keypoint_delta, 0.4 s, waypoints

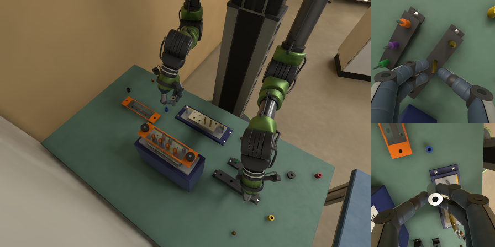R -62 614 498, 7 99 8, 66 -10 74, 8, tips 0 -14 145, 12 12 147, -12 11 146. L 191 692 173, 6 99 9, -7 9 -99, 13, tips 0 16 145, 12 -15 147, -12 -15 146. Base. Camera 763, -1 85 53, 100 2 0

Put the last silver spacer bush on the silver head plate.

R554504519506500507494501496t500511496i500490496m500491496 L500512500500501499500501499t500499500i500500500m500500500 B500500500
